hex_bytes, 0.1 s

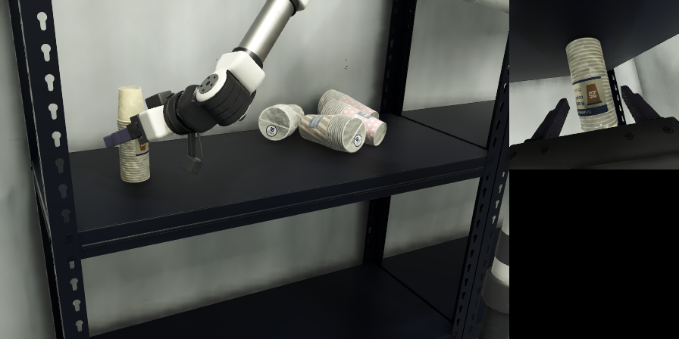R -209 291 887, -75 43 50, -56 0 -83, 84. Camera 985, 1 37 93, 100 -2 0

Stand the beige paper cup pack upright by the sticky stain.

7FE8047A08008008003CA
